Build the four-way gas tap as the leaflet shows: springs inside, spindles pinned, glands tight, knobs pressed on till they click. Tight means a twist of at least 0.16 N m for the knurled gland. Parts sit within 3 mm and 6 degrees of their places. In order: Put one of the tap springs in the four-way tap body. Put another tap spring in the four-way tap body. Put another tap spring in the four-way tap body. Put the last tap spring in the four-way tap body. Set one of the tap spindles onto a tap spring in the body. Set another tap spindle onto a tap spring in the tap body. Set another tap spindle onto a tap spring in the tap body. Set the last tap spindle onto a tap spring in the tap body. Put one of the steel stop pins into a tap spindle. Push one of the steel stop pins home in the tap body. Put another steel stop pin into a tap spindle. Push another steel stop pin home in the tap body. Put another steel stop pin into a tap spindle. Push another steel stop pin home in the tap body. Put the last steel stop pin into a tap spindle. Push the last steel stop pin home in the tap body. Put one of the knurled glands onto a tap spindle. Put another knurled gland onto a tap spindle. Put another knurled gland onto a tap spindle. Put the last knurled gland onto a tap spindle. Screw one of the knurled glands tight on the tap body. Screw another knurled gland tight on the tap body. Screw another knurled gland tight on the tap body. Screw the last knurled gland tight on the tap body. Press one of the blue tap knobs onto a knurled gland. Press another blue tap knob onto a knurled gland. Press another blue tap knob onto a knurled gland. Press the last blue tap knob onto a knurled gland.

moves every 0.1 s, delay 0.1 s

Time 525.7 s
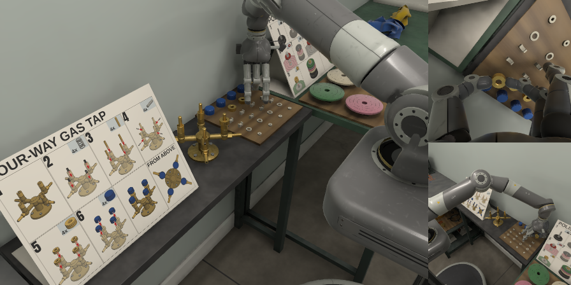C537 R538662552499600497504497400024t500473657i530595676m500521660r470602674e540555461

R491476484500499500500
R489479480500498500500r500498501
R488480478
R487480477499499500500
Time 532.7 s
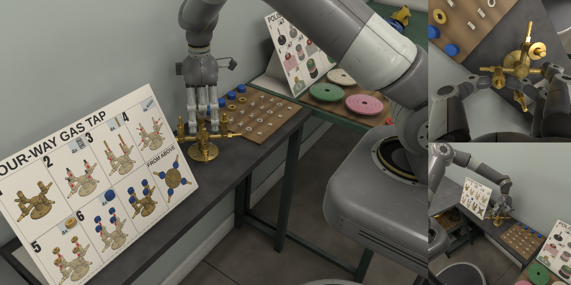C537 R494652489499600498511498401024t500473657i530595676m500521660r470600674e521531411

R500502500
R500502500
R501502500
R501502500
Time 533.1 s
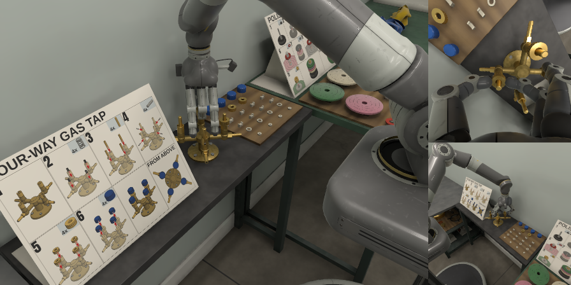C537 R494653489499600498511498401024t500473657i530595676m500521660r470600674e521531411

R501502500
R500499500
hold
hold
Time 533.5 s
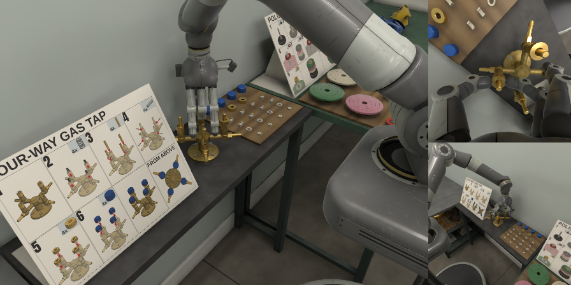C537 R494653489499600498511498401024t500474657i530595676m500521660r470600674e521531411

R501500500
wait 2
Rt500504499m500495498r500499500
R500500499t500501500m500498500
Rt500499500m500501500r500501500
Rt500498500m500502500r500501500
Rt500497500m500504500
Rt500495500i500502499m500506500r500501499
Ri500514493m500506500r500512492
Ri500520489r500518488
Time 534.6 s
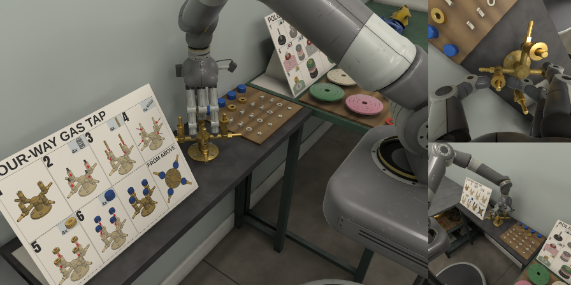C537 R494653489499600498511498401033t500469658i530596675m500526660r470601674e521531411

Rt500501500i500517490r500519487
Rt500501500i500515489r500513490
Ri500512491r500507494
R500499500i500509493r500504497
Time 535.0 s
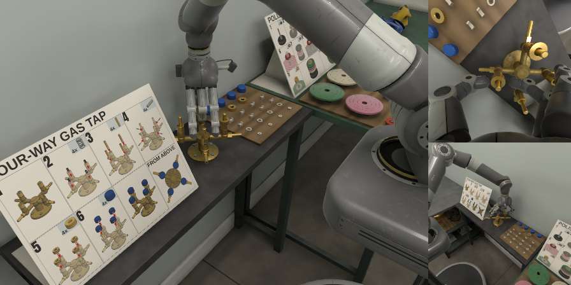C537 R494653489499600498511498401036t500469657i530617663m500529660r470621660e521531411

Ri500505496r500505496
Rr500504496
Ri500502498
Ri500503497r500501499
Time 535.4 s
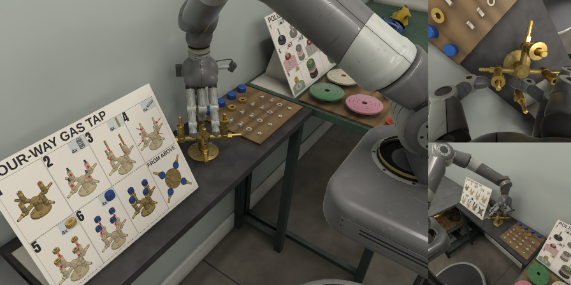C537 R494652489499600498511498401036t500469657i530622659m500529660r470623658e521531411

Rr500504496
R500497501
R501489501r500504497
R501480501
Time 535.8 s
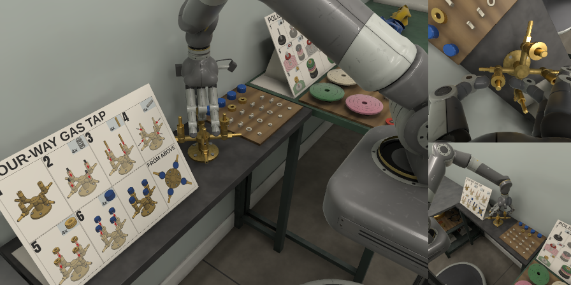C537 R494651489499600498511498401036t500469657i530622659m500529660r470622659e522530410

R502471502i500504496r500502498
R506468507500502500500
R513479518499507500500
R520493529499510500500
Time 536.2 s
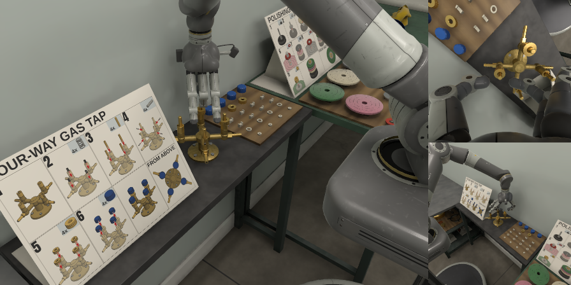C537 R496639491499600498508498400036t500469657i530622659m500529660r470625657e526526411

R524500535499511500500
R525502535499512500500t500501501
R525503535499513500500
R524505536499512500500t500501500
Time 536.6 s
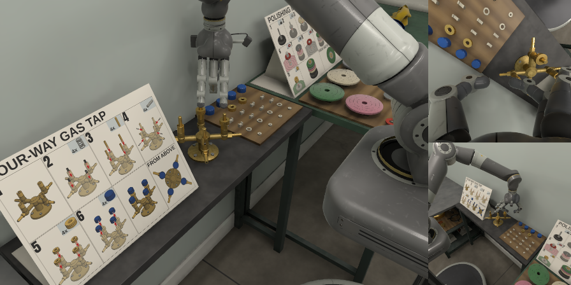C537 R506639506498600496490496401036t500469658i530622659m500529660r470625657e527530423

R522509535499512501500
R521513534499512500500
R519517534500511500500
R518520533500511501500
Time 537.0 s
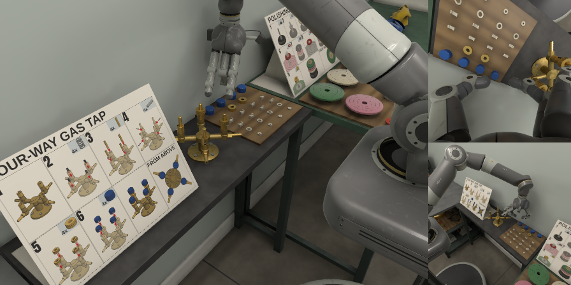C537 R516644522498600495472494404035t500470658i530622659m500529660r470625657e529538437

R519521533500511501500
R519521533500511500500
R516523529500510500500
R513526523500508501500
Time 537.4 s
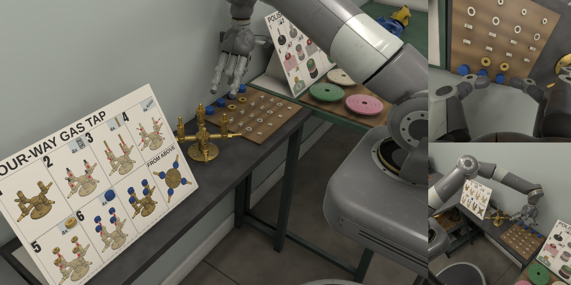C537 R524653537497600494456493411035t500470658i530622659m500529660r470625657e532549451

R508528513
R503527505
R499522500
R499515499
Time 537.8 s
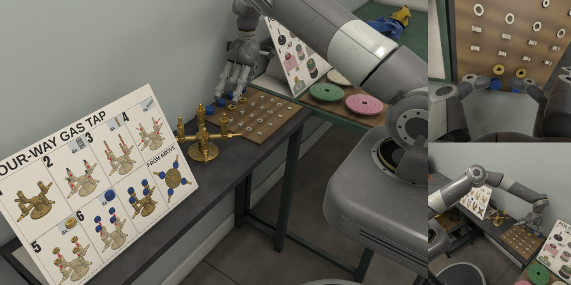C537 R527665542496600493451492413035t500470658i530622659m500529660r470625657e533557456

R500507500
hold
R500500499
hold
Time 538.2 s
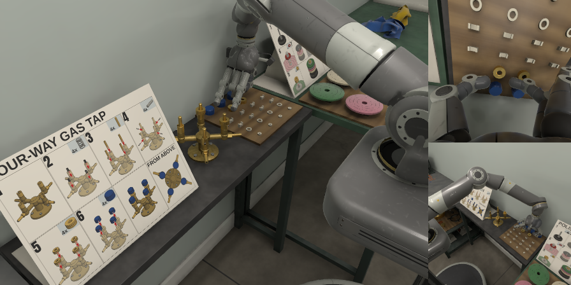C537 R527668542495600494451493413035t500470658i530622659m500529660r470625657e533558456

hold
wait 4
R500500500500501500500
R500502500
R501504500
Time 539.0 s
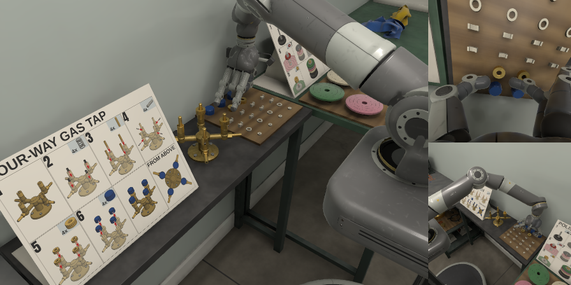C537 R527668542495600494451493413035t500470658i530622659m500529660r470625657e533558456

R501505501
R501506500
R500505500
R500504500
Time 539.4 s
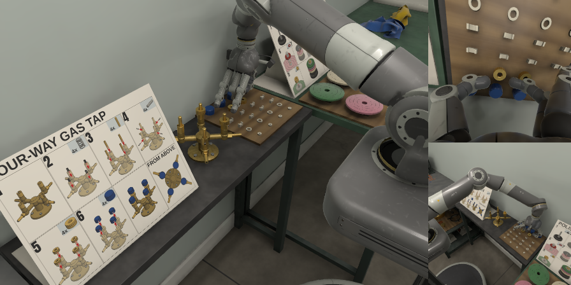C537 R527671542495600494451493413035t500470658i530622659m500529660r470625657e533560457

R500504500
R500504500
R500504500
R500503500
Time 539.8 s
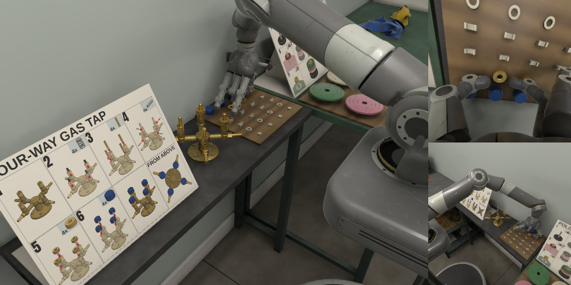C537 R527673542495600494451493413035t500470658i530622659m500529660r470625657e533561457

R500503500
hold
R501501500
R501501501
